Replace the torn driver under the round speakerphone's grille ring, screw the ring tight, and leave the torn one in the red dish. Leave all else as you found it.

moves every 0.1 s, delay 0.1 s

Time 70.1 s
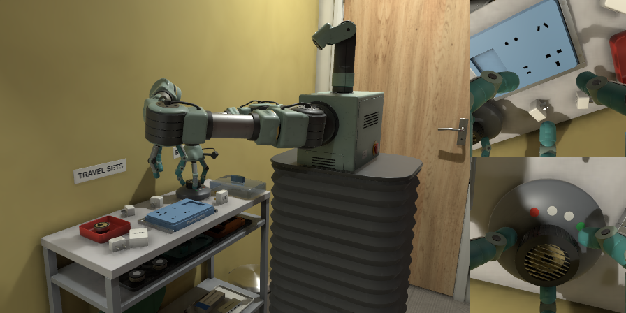C513 R460605601500600500428500431066t500459647i536520646m465521647e526542627 L446577537496600503453500412062t500539647i534480647m466481647e463530468

R502497501500421500500
R502497500500421500500
R502497500500421500500
R502497500500421500500
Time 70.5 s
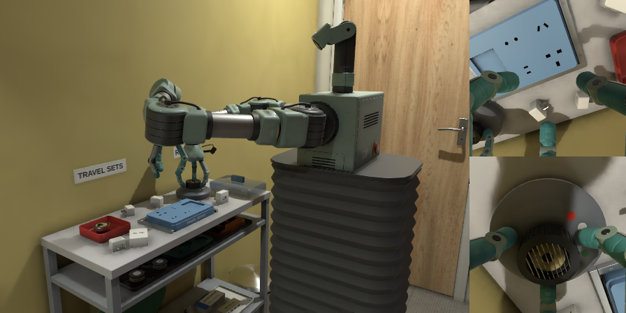C513 R460604601500600500513500401066t500459647i536520646m465521647e526538627 L446577537496600503453500412062t500539647i534480647m466481647e463530468

R502498500500422500500
R502498500500422500500
R502498500500422501500
R502498500500421501500
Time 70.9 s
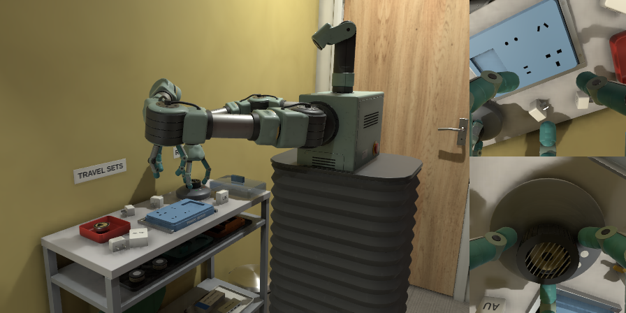C513 R460604601500600500582500443066t500459647i536520646m465521647e526535626 L446577537496600503453500412062t500539647i534480647m466481647e463530468

R502499500500421500500
R502499501500421500500
R502499500500421500500
R502498500500421500500
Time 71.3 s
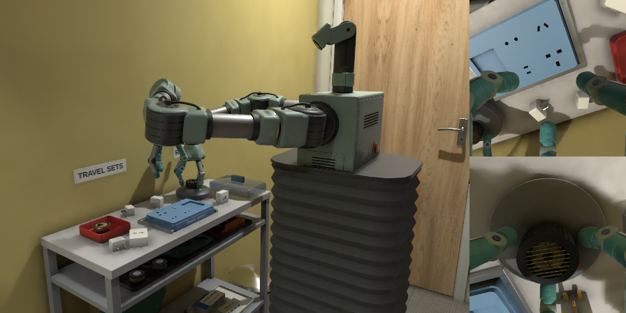C513 R460604601500600500597500523066t500459647i536520646m465521647e526533626 L446577538496600503453500412062t500539647i534480647m466481647e463530468

R502499500500421500500
R502498500500422500500
R502499501500422500500e499502497
R502498500500422500500
